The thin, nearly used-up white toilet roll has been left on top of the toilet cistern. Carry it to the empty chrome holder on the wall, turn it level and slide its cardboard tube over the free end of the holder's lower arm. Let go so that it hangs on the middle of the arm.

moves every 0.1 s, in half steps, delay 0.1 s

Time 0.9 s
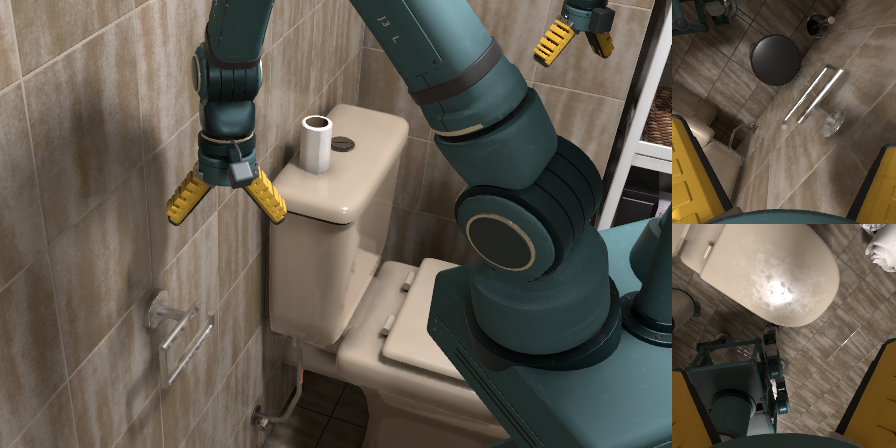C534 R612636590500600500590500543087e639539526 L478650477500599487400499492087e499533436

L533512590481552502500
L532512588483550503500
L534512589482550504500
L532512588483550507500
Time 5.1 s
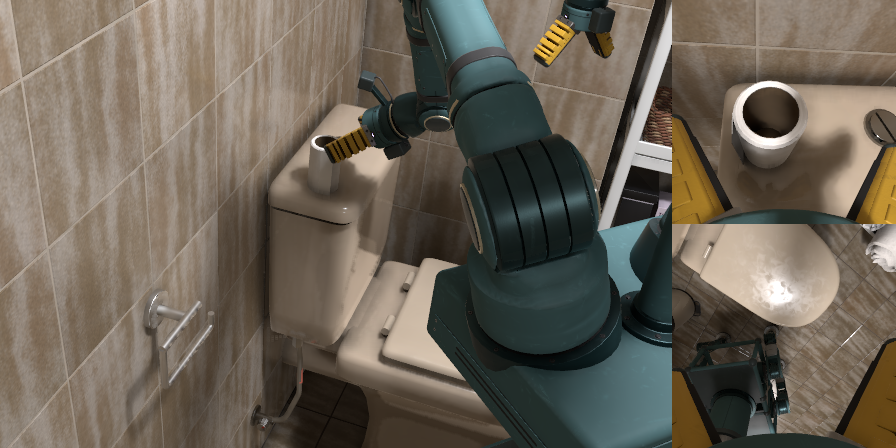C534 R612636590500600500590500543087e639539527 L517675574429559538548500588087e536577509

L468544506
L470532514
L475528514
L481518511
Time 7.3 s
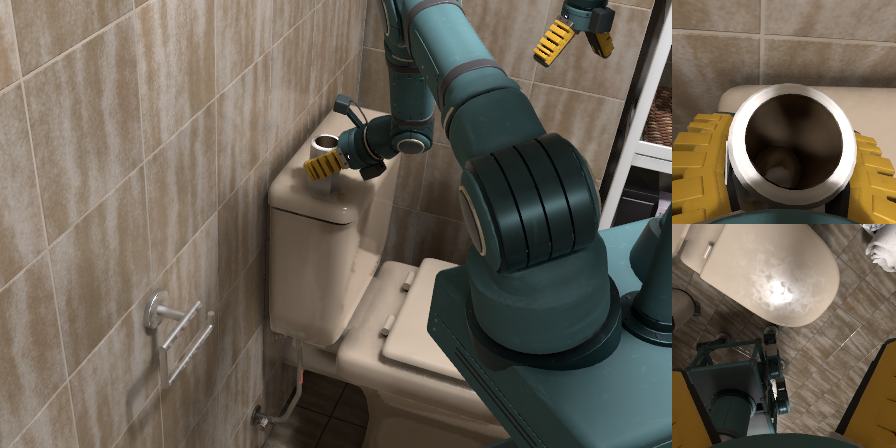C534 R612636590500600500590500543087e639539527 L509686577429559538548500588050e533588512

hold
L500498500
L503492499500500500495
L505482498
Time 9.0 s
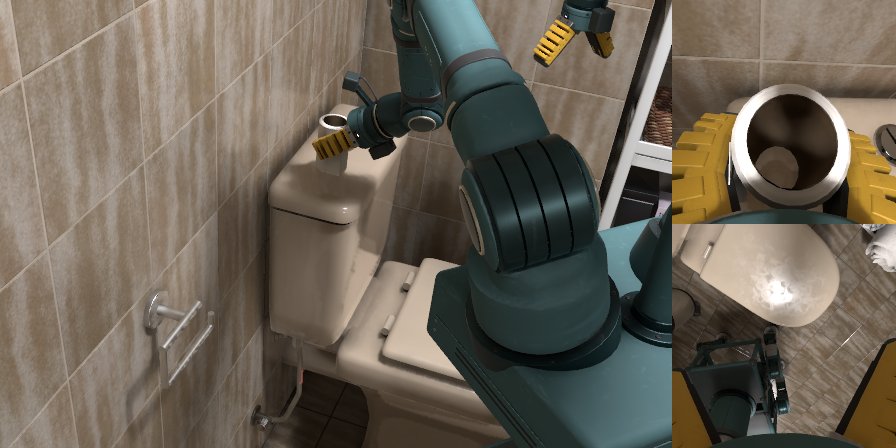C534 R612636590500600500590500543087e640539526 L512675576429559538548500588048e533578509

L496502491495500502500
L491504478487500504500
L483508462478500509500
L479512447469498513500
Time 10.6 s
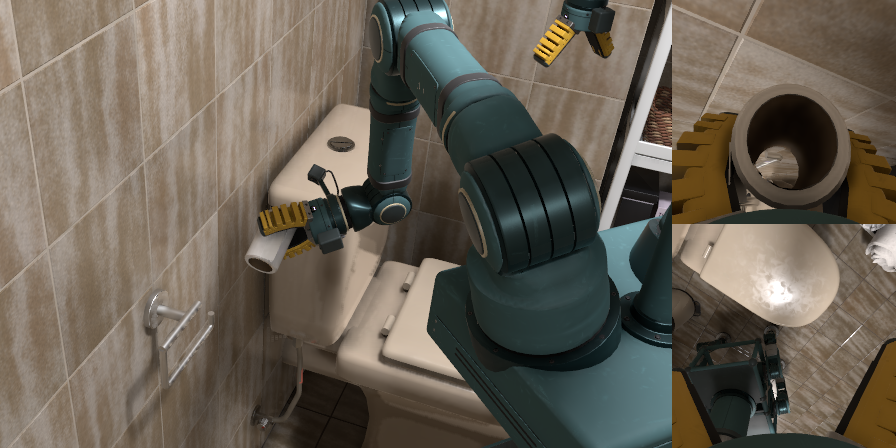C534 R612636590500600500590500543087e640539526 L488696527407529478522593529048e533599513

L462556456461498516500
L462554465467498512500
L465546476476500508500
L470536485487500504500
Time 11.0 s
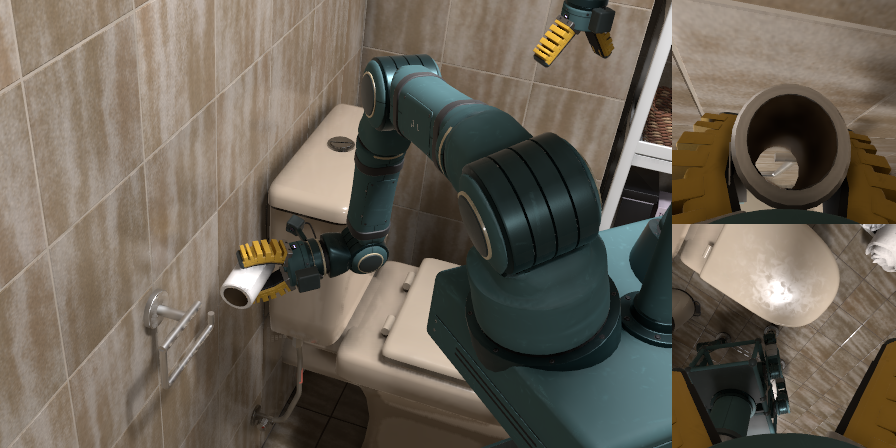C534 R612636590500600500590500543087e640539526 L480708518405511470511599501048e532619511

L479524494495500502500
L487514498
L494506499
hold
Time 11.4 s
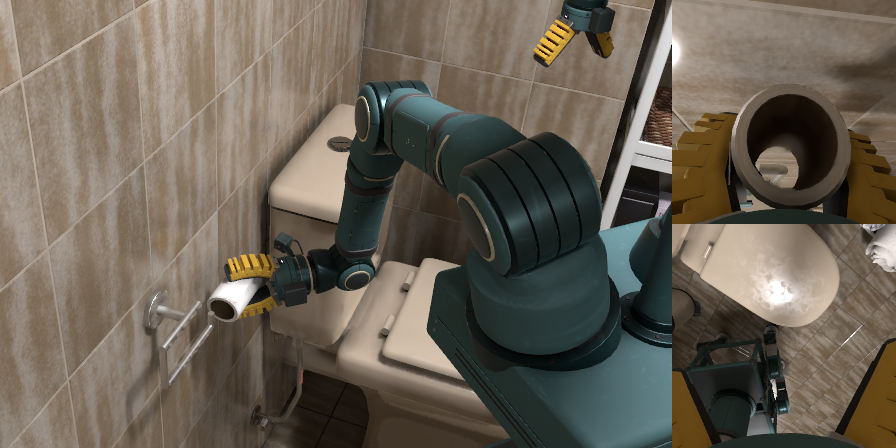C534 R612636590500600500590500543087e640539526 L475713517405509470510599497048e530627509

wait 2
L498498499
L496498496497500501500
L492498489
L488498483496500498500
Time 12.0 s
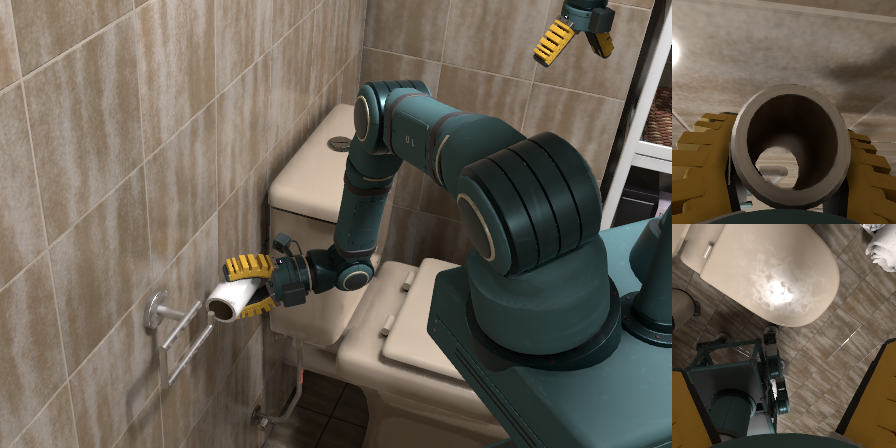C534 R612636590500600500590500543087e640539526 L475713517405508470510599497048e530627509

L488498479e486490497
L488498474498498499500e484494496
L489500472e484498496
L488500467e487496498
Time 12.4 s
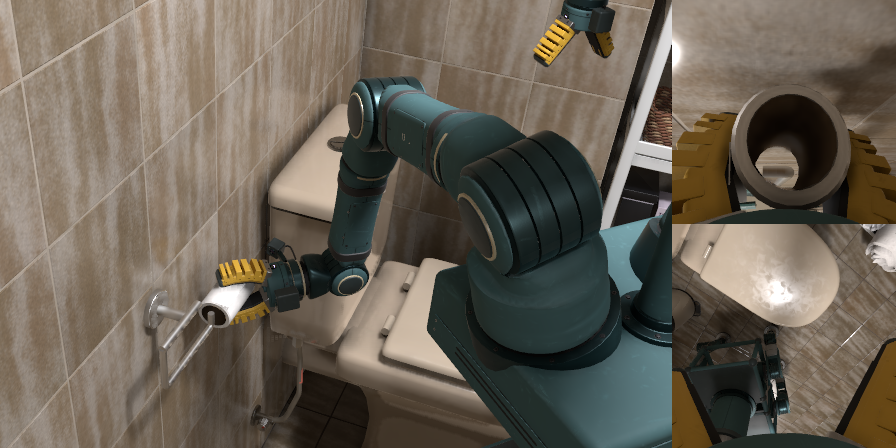C534 R612636590500600500590500543087e639539527 L472712511405509469511599495048e527626508

L487500460e487496498
L484500456
L482500451
L480500445
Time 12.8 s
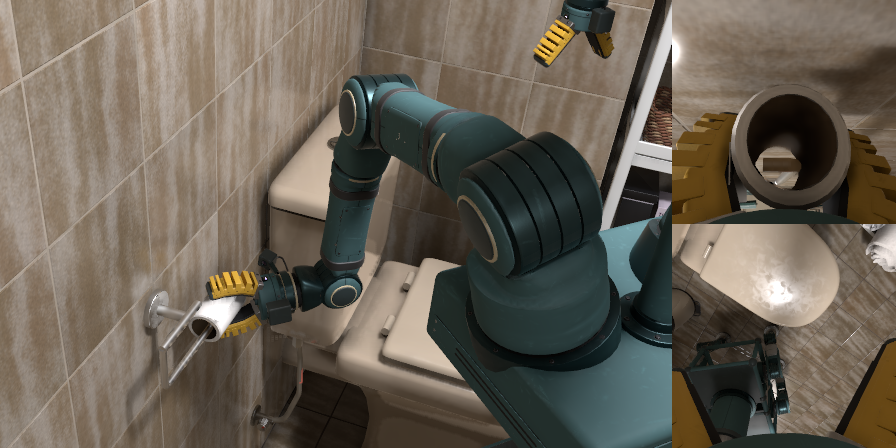C534 R612636590500600500590500543087e640539526 L469712504405509469511599495048e525625508

L479500443
L479500443
L480502445
L482506451
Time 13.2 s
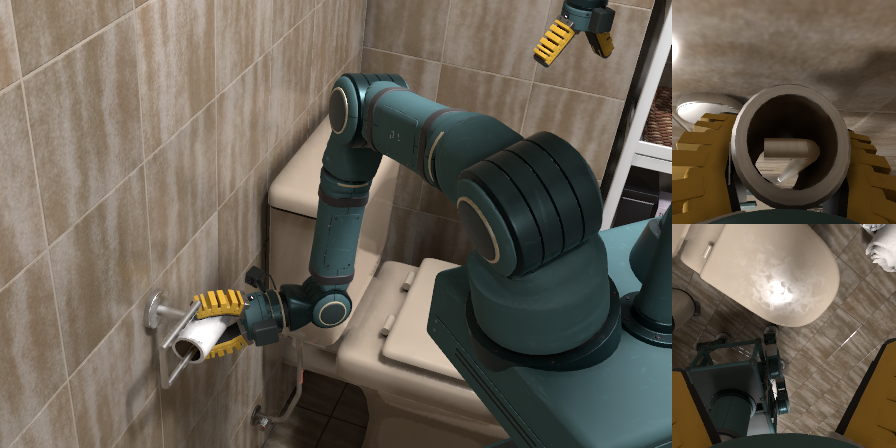C534 R612636590500600500590500543087e640539526 L465712491405509469511599495048e521624507

L487514464
L492520476
L496522487
L499520493
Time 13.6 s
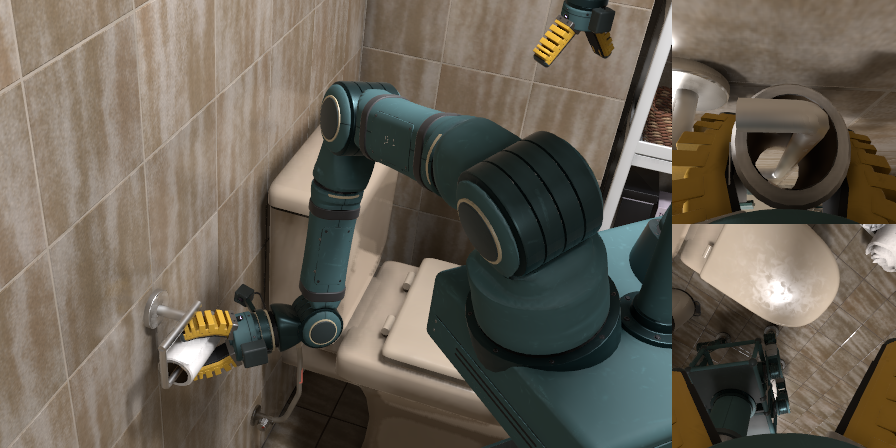C534 R612636590500600500590500543087e640539526 L462715483405509469511599495048e519627505

L499516497
L500510500
L499506502
hold
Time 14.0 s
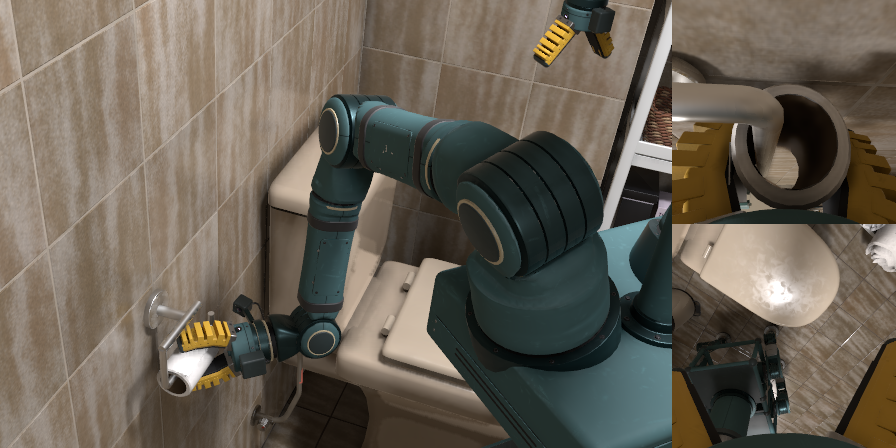C534 R612636590500600500590500543087e640539526 L462719482405508469511599495048e519631504

L500500500
hold
L500500500500502500538
hold
hold
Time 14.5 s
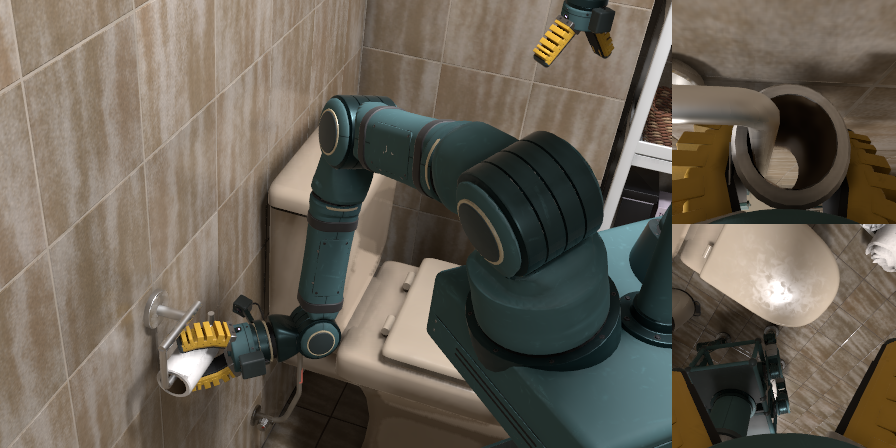C534 R612636590500600500590500543087e640539526 L462719482405509470511599495048e519631504

hold
hold
hold
L502500501
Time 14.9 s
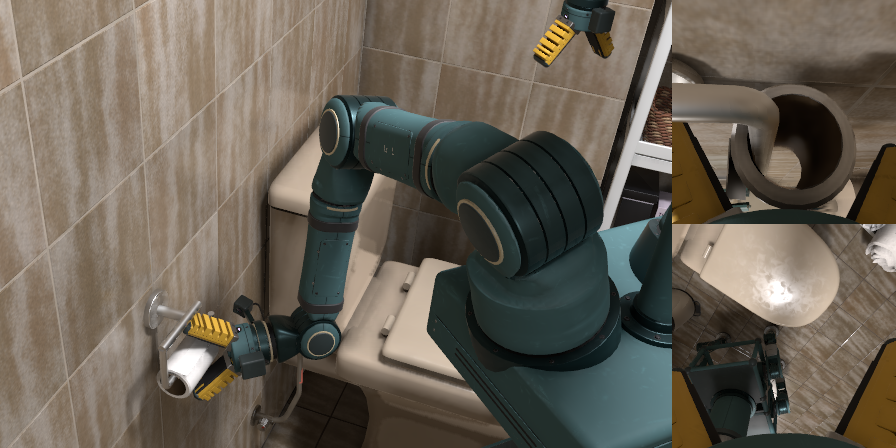C534 R612636590500600500590500543087e640539526 L462719482405509470511599495087e519631504

L508500502
L520498505
L537496512
L553496515e520494510
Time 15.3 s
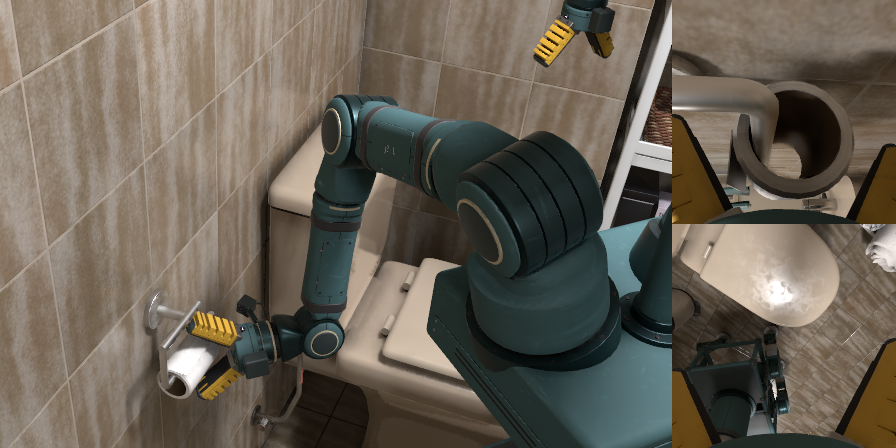C534 R612636590500600500590500543087e640539526 L464719483405509470511599495087e520631504

L572496518
L583494522
L581492521
L572494518
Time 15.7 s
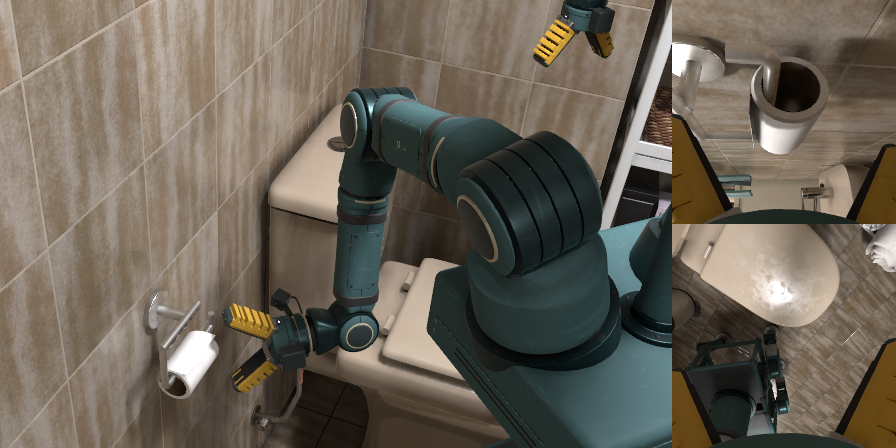C534 R612636590500600500590500543087e639539526 L479718487405509470511599495087e527629508

L552498513
L537498507
L516498504
hold
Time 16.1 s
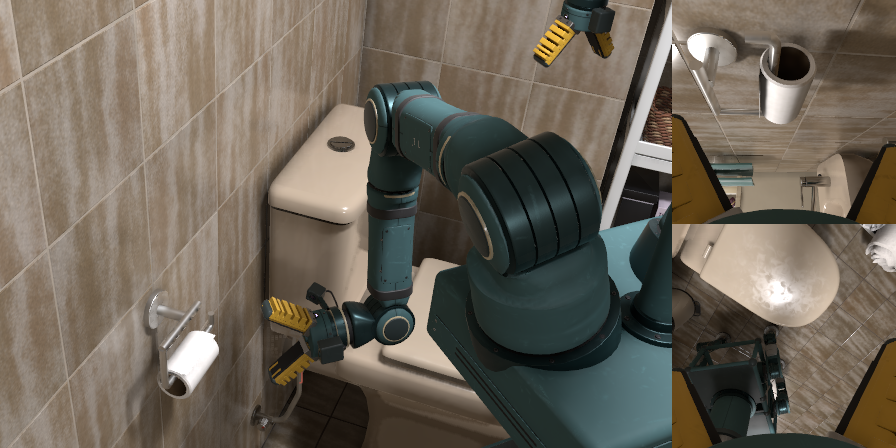C534 R612636590500600500590500543087e639539526 L492716490405509470511599495087e534628510

hold
hold
hold
hold
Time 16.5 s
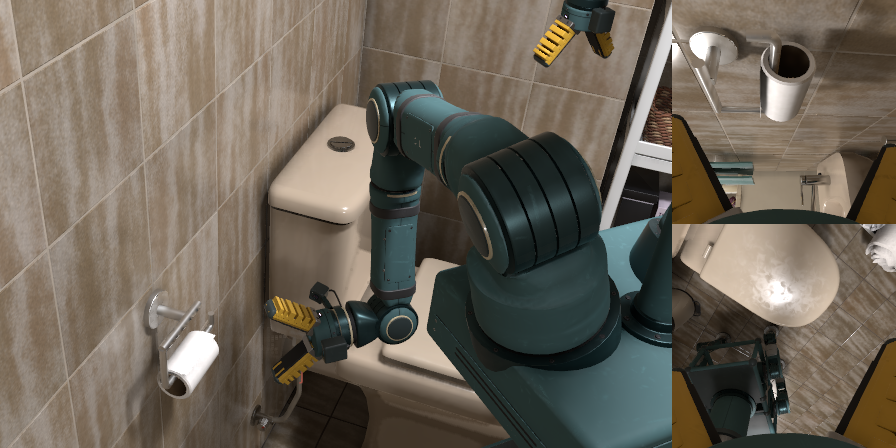C534 R612636590500600500591500543087e640539526 L492716490405509470511599495087e534628510

L498500499
hold
hold
hold
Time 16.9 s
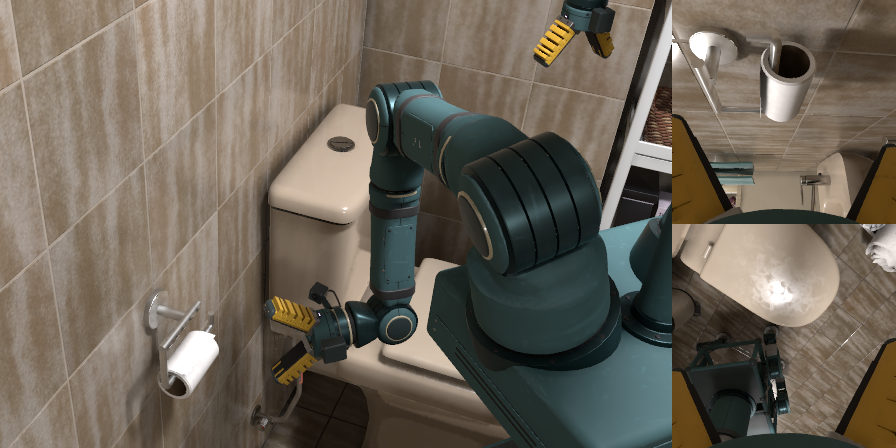C534 R612636590500600500590500543087e640539526 L491716490405509470511599495087e534628510

done
